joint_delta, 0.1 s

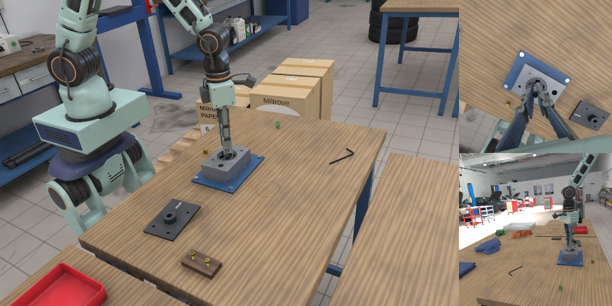R joints -19 24 -2 120 2 36 -30, 422 118 980, -1 0 -100, 70 -71 -1, 11. Torso joints 436. Base. Camera 928 -589 1477, -49 69 -53, 85 52 -11

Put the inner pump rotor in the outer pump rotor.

R501507501501500492500489 B500500500
